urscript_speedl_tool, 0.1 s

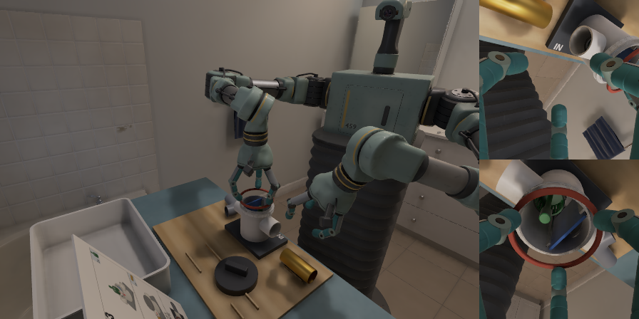R 52 365 609, 5 100 3, -73 1 69, 76, tips 0 -47 146, 38 22 146, -40 23 147. L 167 366 508, -30 87 40, -95 -25 -18, 66, tips 0 41 147, 35 -21 147, -35 -20 147. Base. Camera 525, 1 40 92, 100 -3 0

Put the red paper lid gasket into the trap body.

speedl(in_tool([0.006, -0.005, 0.033, 0.00, 0.00, 0.00]), a=5) # right
rq_move(145) # right
set_thumb([0.000, 0.000, 0.000]) # right
set_index([0.000, 0.000, 0.000]) # right
set_middle([0.000, 0.000, 0.000]) # right
speedl(in_tool([0.000, 0.000, 0.000, 0.00, 0.00, 0.00]), a=5) # left
rq_move(137) # left
set_thumb([0.000, 0.000, 0.000]) # left
set_index([0.000, 0.000, 0.000]) # left
set_middle([0.000, 0.000, 0.000]) # left
set_base([0.000, 0.000, 0.00])
